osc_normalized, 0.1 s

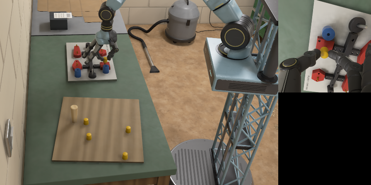R 686 -179 942, 1 -2 -100, 93 37 0, 15, tips 0 -21 176, 30 111 168, 0 18 178, -30 110 168. Base. Camera 540 1535 2031, -3 -79 -61, -100 -3 9

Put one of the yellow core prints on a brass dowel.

[0.000, -0.001, -0.010, -0.003, -0.003, -0.001, 1.00, 0.000, 0.000, 0.000, 0.000, -0.011, 0.008, 0.000, 0.000, 0.000, 0.000, -0.007, 0.005, 0.000, 0.000, 0.000]
